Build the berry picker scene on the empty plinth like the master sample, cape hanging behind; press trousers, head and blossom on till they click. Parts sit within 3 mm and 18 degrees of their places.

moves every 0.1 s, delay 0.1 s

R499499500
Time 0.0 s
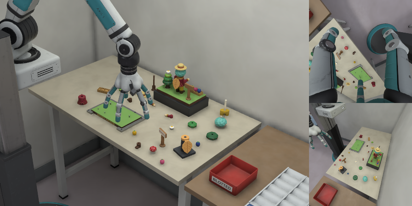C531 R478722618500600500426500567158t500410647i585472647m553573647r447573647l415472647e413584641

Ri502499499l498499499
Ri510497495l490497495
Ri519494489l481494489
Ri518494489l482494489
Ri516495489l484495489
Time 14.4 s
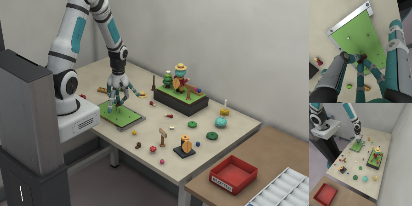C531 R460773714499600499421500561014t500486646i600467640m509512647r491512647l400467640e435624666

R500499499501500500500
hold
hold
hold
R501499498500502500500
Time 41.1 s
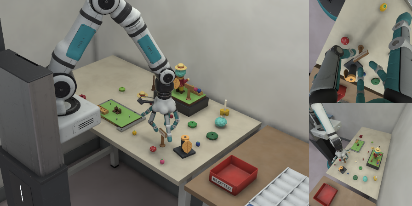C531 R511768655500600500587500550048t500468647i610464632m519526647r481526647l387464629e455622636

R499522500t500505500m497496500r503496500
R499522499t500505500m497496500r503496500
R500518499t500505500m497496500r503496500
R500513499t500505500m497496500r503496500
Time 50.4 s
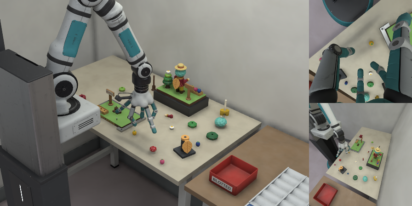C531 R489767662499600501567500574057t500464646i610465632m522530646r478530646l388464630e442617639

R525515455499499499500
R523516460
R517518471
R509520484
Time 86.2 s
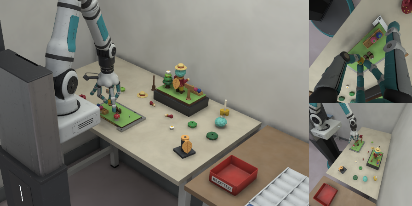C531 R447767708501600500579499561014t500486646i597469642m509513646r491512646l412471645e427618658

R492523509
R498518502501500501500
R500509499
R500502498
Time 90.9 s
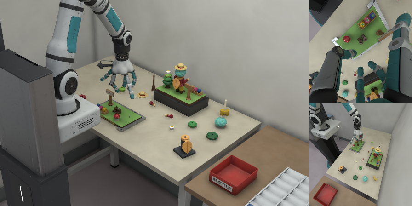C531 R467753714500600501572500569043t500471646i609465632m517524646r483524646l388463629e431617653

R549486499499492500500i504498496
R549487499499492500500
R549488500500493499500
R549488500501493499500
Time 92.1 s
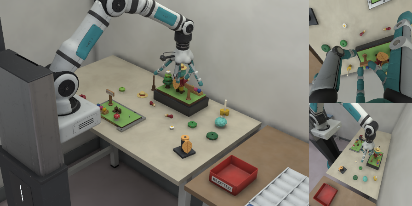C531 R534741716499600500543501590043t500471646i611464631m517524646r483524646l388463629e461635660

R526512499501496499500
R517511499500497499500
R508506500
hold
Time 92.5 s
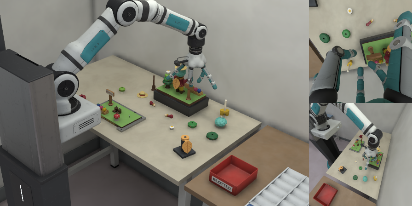C531 R547747716500600500537500593043t500471646i611464631m517524646r483524646l388463629e470644662

R499499499
hold
hold
hold
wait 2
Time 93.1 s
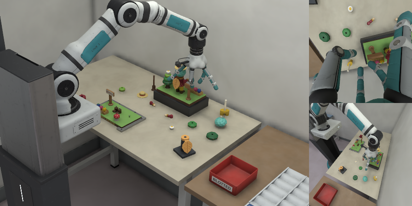C531 R548747716500600500537500593043t500471646i611464631m517524646r483524646l388463629e470644662

hold
R499499499 B503498500
B512492500
B522485500
B527482500
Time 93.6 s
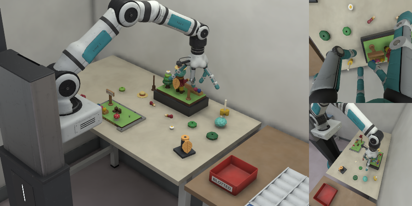C531 R551746717501600500537500593043t500471646i611464631m517524646r483524646l388463629e473644663

B523484500
B512491500
R495496498
hold
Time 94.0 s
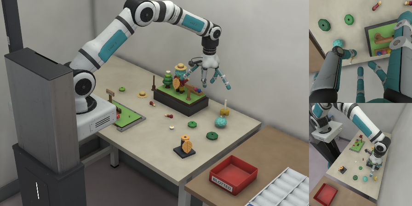C531 R562748719500600500537500593043t500471646i611464631m517524646r483524646l388463629e484644665

hold
hold
hold
hold
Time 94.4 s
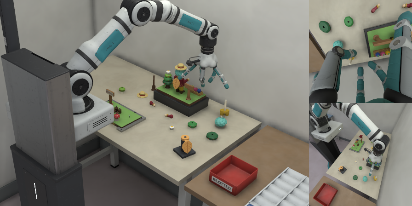C531 R560747719500600500537500593043t500471646i611464631m517524646r483524646l388463629e483644665

hold
R505498499500496500500
R514498499500492500500
R527501499500491500500
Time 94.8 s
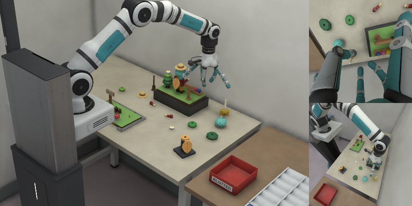C531 R562747719500600500533500594043t500471646i611464631m517524646r483524646l388463629e484645666

R537504499500492500500
R540514499500495500500
R538524499
R528532499
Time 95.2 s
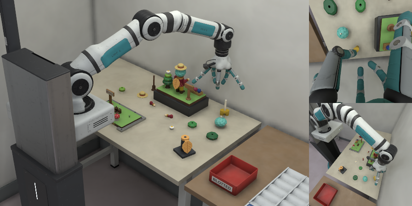C531 R578751719499600499524501597043t500471646i611464631m517524646r483524646l388463629e493659668

R518534500
R511528500
R506520499
R503509499
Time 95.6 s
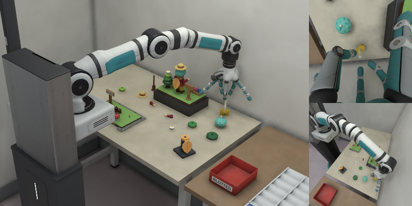C531 R586765719499600499524501597043t500471646i611464631m517524646r483524646l388463629e500679669

R500502499
hold
hold
R499509501t500501500i502500498m499499500r501499500
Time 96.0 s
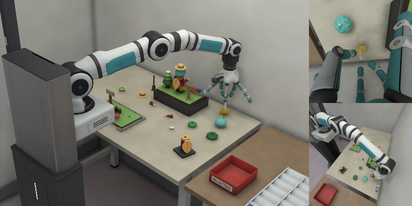C531 R587767719500600500524500597043t500471646i611464631m517524646r483524646l388463629e501681669

R500519501501501500500t500504500m497496500r502496500
R500526501
R499525500t500504500i502499498m497496500r503496500
R498521499t500504500m497496500r503497500
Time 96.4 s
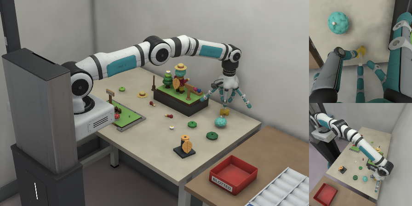C531 R587776720500600500525500597036t500474646i610464632m515521646r484521646l388463629e502687670

R499514499t500504500m497496500r503497500
R500507499t500504500m497496500r503496500
R499502499t500504500m497496500r503496500
Rt500504500m497496500r503496500
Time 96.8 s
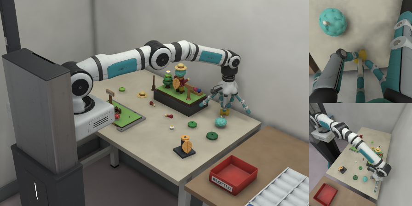C531 R587782720500600500525500597026t500479646i611464631m512516647r488517647l388463629e502692670

Rt500504500m497496500r503496500
Rt500504500m497496500r503496500
Rt500504500m497495500r503496500
Rt500504500m497495500r503496500
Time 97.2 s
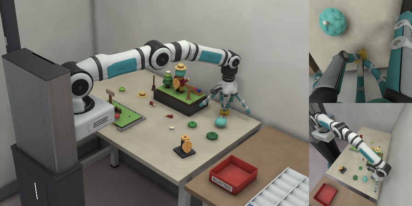C531 R587782720500600500525500597015t500484646i611464631m508512647r491513647l388463629e502692670

Rt500504501m497495500r503495500
Rt500504500m496495500r503495500
Rt500500499m497497501r504495500
Rt500502499m497497498r505495501
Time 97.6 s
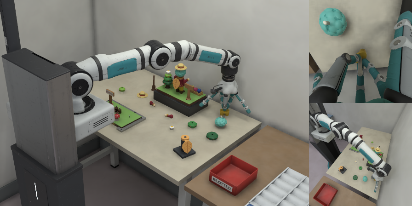C531 R587782720500600501525499597007t500487647i611464631m506508649r493509648l388463629e502691670

Rt500512493i500500499m493491492r507492493l502501502
Rt500522487i497501502m487484486r512485486l504501504
Rt500522486i494502505m487484486r512485484l506502505
Rt500515491i497501503m491488491r508489491l504501503
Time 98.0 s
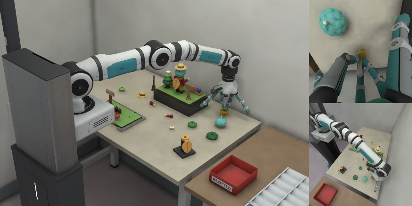C531 R587782720500600500525500597004t500489646i607465634m506507647r494507648l390464632e502692670

R499498499t500504498i503499498m497496498r503496498l499500499
Rt500499500i506498495m501500500r500500501l496499496
R499498499t500498500m501500500
Rr500500499
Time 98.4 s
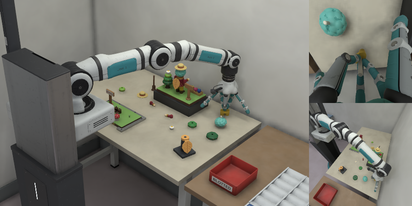C531 R587782720500600500525500597007t500487647i607465634m507508648r493509649l391464632e502692670

Rt500499500m500500499r500500499
R498497499t500497499m501502499r499502499
R498493499t500493499i502499498m504506499r496506499l499500500
R499487499t500491500m505509499r494509499
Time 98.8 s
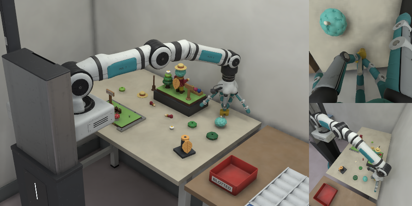C531 R587781720500600501525499597010t500484646i609464632m508509647r492509648l389464630e502691670

R498478499t500490501i503499497m506510500r493510500l499500500
R498471499499499499500t500490500m507510500r493510500l499500500
R498472499t500491500m506509500r494508500
R498479499t500495500i503499497
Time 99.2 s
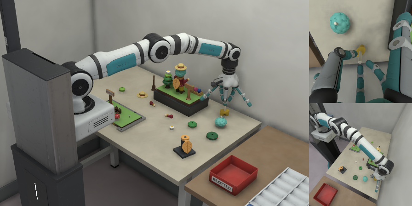C531 R587771720501600500524500597036t500472647i610464632m515520647r485520647l387464629e501684670

R499488499t500499500r498503500l499499499
Rt500501500
Ri503499497
Rt500501500
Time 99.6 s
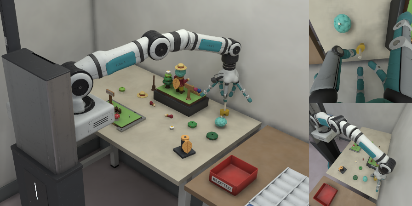C531 R587767720501600500524500597044t500469647i611464631m518524647r482524647l387463629e501681670

R499499498500501500500t500502500i502500498m499499500r502498500
R499502498500505501500t500505500m497496500r504496500
R499508497501509501500t500505500r504496500
R499522498501507500500t500505500m497496500r504495500
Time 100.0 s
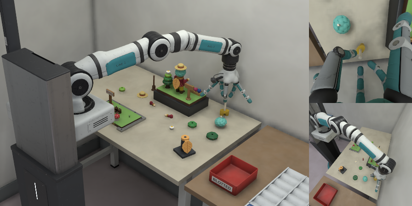C531 R587768720500600500529500596038t500473647i610464632m516522647r484522647l387463629e501682670

R499531499500503500500t500505500i503499497m497496500r503495500
R498529499t500505500m497496500r503495500
R499520499t500505500m497496500r503495500
R499509499t500505500m497496500r504495500
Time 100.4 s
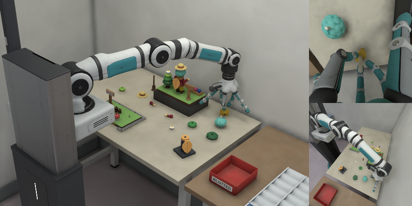C531 R587780719499600500533500594026t500479647i610465632m513518647r488516647l387463629e502689670

Rt500505500m497496500r504495499
Rt500505500m497496500r504495499
Rt500505500m497495500r504495500
Rt500505500m497495500r503496500
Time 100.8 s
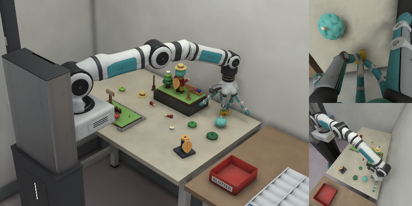C531 R587782719500600500533500594014t500485647i610464632m510513647r492511647l387463629e502691670

Rt500505500m496495500r503495500
Rt500501500m496495500r503496501
Rm495494500r501499499
Rt500511494i501499499m494492494r507491493l502501502
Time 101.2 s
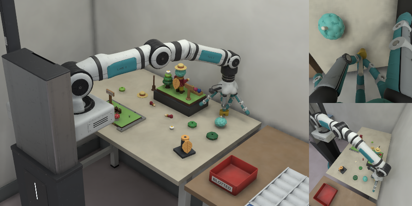C531 R587782719500600500533500594007t500487648i610464632m507509648r494508649l387463629e502690670

Rt500522486i499500501m490487488r512485487l504502504
Rt500523485i495501504m490486487r512484487l507502506
Rt500520487i493502506m490487489r510485488l507502506
Ri493502505l506502505
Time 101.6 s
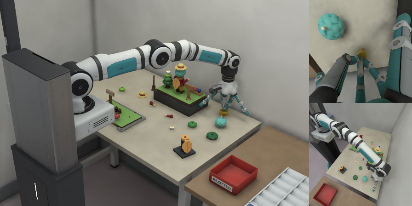C531 R587782719500600500533500594004t500490647i608465634m506508647r495507647l392465633e502691670

Ri494502505l506502505
R499497499i495502503l506502505
R499489499i495502504
R498478499
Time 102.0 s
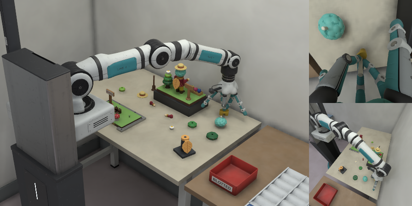C531 R587781719500600500533500594004t500490647i600467640m506508647r495507647l399467639e502690670

R495465499i496501502m491486489
R491455499i501500499
R488449500t500520486m490485488r510484487
R484447499t500519487m491486489r510485488
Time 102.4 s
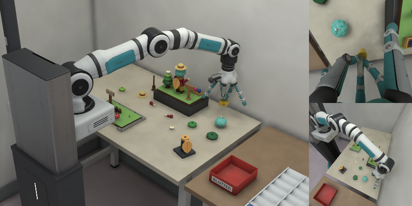C531 R585765719500600500533500594004t500490647i595469643m506508647r495507647l400468640e500678669

R478450499
R471454499500499500500t500520487m490485489r510484488
R461464499500495500500t500522485m488483487r511482486
R453473499500490501500t500524482m487482485r513480484
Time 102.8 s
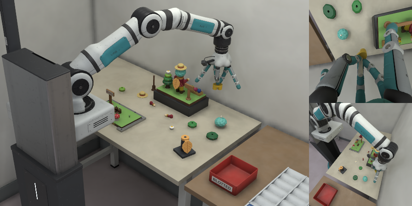C531 R574744719501600500532499595004t500490646i595469643m506508647r495507647l400468640e492656667

R449478499500481501500t500519487i504498497m490485489r510484488l501500501
R448480499500472500500t500521486m489484488r511483487
R447483499500468500500t500523484i505498497m488482486r512481485l501500500
R446486499499467501500t500525482m487480484r513479483l499500500
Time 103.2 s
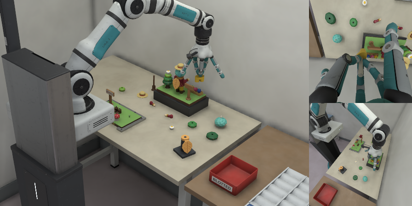C531 R551735719501600501499499600004t500490646i595469643m506508647r495507647l402468641e476636662

R446489499499467501500
R446490498500467501500
R447491498500466501500l500500499
R447492498500466501500l502501501
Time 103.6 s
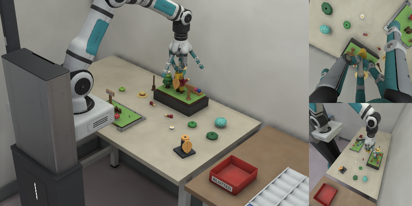C531 R527730718500600500449500586003t500490646i598468641m506508647r495507647l401468641e461624657

R447495499500467501500l504501502
R447500499500468500500l506502503
R450513498500469500500
R453525498500471501500l504501502
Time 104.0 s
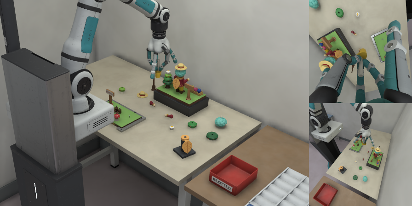C531 R503730718501600500414500550003t500490646i599468641m506508647r495507647l406470643e448616651

R456530499500472501500l504501502
R456531499500472501500
R455531498500472501500
R456531498501473500500
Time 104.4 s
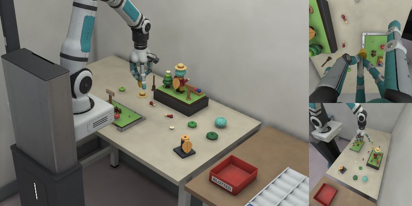C531 R483744718500600500400500508003t500490646i599468641m506508647r495507647l410471645e442615651

R457531498501473500500
R458531497500474501500
R464530498500478501500
R472528498501483500500
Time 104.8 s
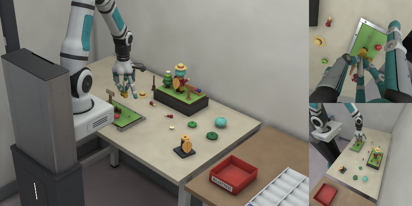C531 R464758717500600499405500468003t500490646i599468641m506508647r495507647l411471645e439617656

R484524498501490500500
R494518499
R499509499t500523484m488482485r512481485
R500502499500500501500t500518488m490486489r509485489l501500500
